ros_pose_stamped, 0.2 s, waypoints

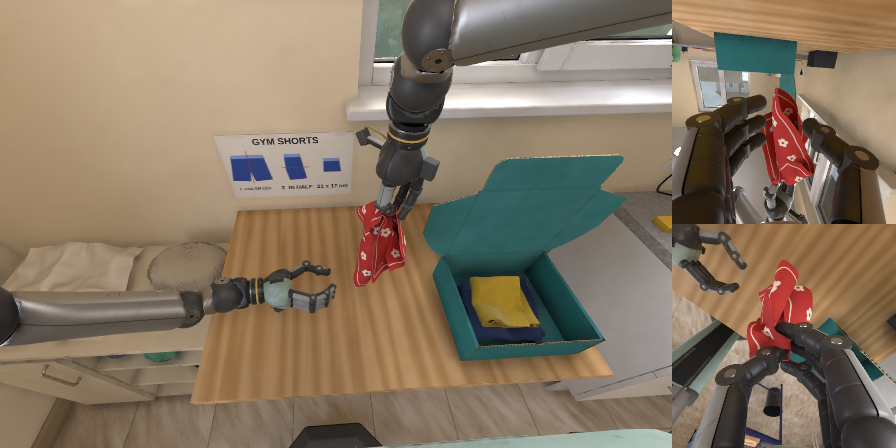R 498 -132 346, 0 0 -100, 71 -71 0, 0, tips 0 -4 143, 23 1 145, 0 13 148, -23 2 145. L 472 -1 126, 13 -99 -10, 99 13 0, 38, tips 0 29 145, 23 -27 147, 0 -27 147, -23 -27 147. Base. Camera 133 -3 720, 66 -4 -75, -6 -100 0
right_pose: {position: {x: 0.4978, y: -0.1322, z: 0.3460}, orientation: {x: -0.924, y: -0.383, z: -0.001, w: 0.000}}
right_gripper: {position: 0.0000}
right_thumb: {thumb_x: 0.0000, thumb_y: -0.0039, thumb_z: 0.1434}
right_index: {index_x: 0.0230, index_y: 0.0013, index_z: 0.1445}
right_middle: {middle_x: 0.0000, middle_y: 0.0132, middle_z: 0.1481}
right_ring: {ring_x: -0.0230, ring_y: 0.0018, ring_z: 0.1447}
left_pose: {position: {x: 0.4717, y: -0.0010, z: 0.1256}, orientation: {x: 0.488, y: 0.558, z: -0.442, w: 0.506}}
left_gripper: {position: 0.0375}
left_thumb: {thumb_x: 0.0000, thumb_y: 0.0287, thumb_z: 0.1446}
left_index: {index_x: 0.0230, index_y: -0.0266, index_z: 0.1466}
left_middle: {middle_x: 0.0000, middle_y: -0.0265, middle_z: 0.1466}
left_ring: {ring_x: -0.0230, ring_y: -0.0266, ring_z: 0.1466}
base: {forward: 0.0000, left: 0.0000, turn_left: 0.000}

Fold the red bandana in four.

right_pose: {position: {x: 0.4987, y: -0.1327, z: 0.3457}, orientation: {x: -0.924, y: -0.383, z: -0.001, w: 0.001}}
right_thumb: {thumb_x: 0.0000, thumb_y: 0.0031, thumb_z: 0.1404}
right_index: {index_x: 0.0230, index_y: 0.0011, index_z: 0.1449}
right_middle: {middle_x: 0.0000, middle_y: 0.0037, middle_z: 0.1442}
right_ring: {ring_x: -0.0230, ring_y: 0.0025, ring_z: 0.1447}
left_pose: {position: {x: 0.4668, y: -0.0409, z: 0.1230}, orientation: {x: 0.484, y: 0.561, z: -0.437, w: 0.510}}
left_gripper: {position: 0.0318}
left_thumb: {thumb_x: 0.0000, thumb_y: 0.0233, thumb_z: 0.1445}
left_index: {index_x: 0.0230, index_y: -0.0242, index_z: 0.1465}
left_middle: {middle_x: 0.0000, middle_y: -0.0241, middle_z: 0.1465}
left_ring: {ring_x: -0.0230, ring_y: -0.0226, ring_z: 0.1466}
base: {forward: 0.0001, left: 0.0003, turn_left: 0.000}
